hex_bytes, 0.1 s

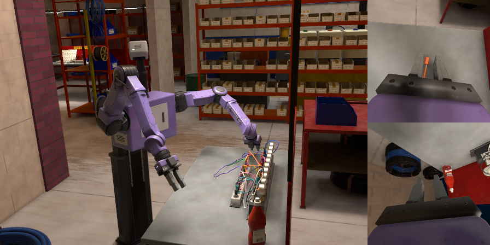R -49 672 1354, 46 73 -50, 74 0 67, 27. L 396 806 2092, 28 77 58, 90 0 -43, 27. Base. Camera 859, -1 29 96, 100 5 0

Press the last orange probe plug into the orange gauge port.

800800800800800800B5C7BE7FE84D7ED7FF817B5D800800800
